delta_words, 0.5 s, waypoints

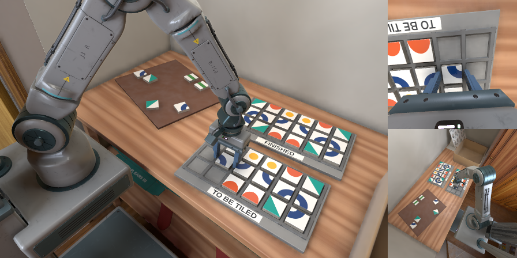R 98 605 532, -1 100 0, -81 -1 58, 57. Base. Camera 1456, 0 67 74, 100 0 0

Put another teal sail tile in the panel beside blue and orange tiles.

R left 5 up 25 away 10 ccw 2 close 6 B500500500
